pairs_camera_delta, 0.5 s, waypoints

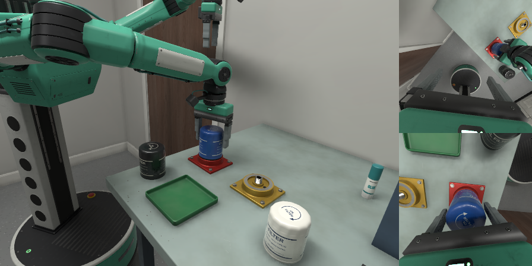R 39 21 749, -3 92 39, -83 -24 51, 89. L 39 -315 834, -3 92 40, -28 37 -89, 110. Camera 396, 3 -92 -40

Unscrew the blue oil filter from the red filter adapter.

R: position x=+0 y=-1 z=+0 rotation rx=-1.7 ry=+58.2 rz=+24.9 | L: position x=+0 y=+0 z=+0 rotation rx=+0.0 ry=+0.0 rz=-0.1
